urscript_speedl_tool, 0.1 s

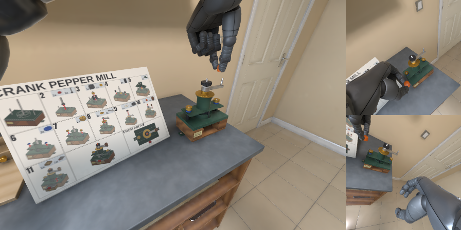R 321 60 186, 0 100 0, -1 0 100, 36, tips 15 21 124, 23 72 125, 6 72 126, -10 40 66, -21 39 60. L 103 50 293, 25 97 7, 27 0 -96, 0, tips 15 -40 124, 15 -65 125, 7 -45 65, -10 -43 58, -21 -42 52. Base. Head 0 17. Camera 363, 0 52 85, 100 0 0

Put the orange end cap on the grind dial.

speedl(in_tool([0.001, -0.003, -0.001, 0.00, 0.00, 0.00]), a=5) # right
rq_move(161) # right
set_thumb([0.000, 0.000, 0.000]) # right
set_index([0.000, 0.000, 0.000]) # right
set_middle([0.000, 0.000, 0.000]) # right
set_ring([0.000, 0.000, 0.000]) # right
set_little([0.000, 0.000, 0.000]) # right
speedl(in_tool([-0.001, 0.003, -0.002, 0.00, 0.00, 0.00]), a=5) # left
rq_move(255) # left
set_thumb([0.000, 0.000, 0.000]) # left
set_index([0.000, 0.000, 0.000]) # left
set_middle([0.000, 0.000, 0.000]) # left
set_ring([0.000, 0.000, 0.000]) # left
set_little([0.000, 0.000, 0.000]) # left
set_base([0.108, -0.269, 0.40])
set_head([0.00, 0.00])
